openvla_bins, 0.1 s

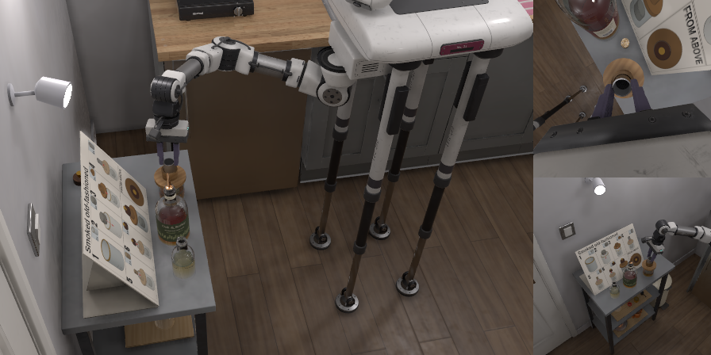R -277 -49 1875, -4 83 56, -100 -5 0, 31. Base. Camera 1488, 4 -69 -72

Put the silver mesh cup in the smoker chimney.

128 129 129 128 128 128 61 128 128 128
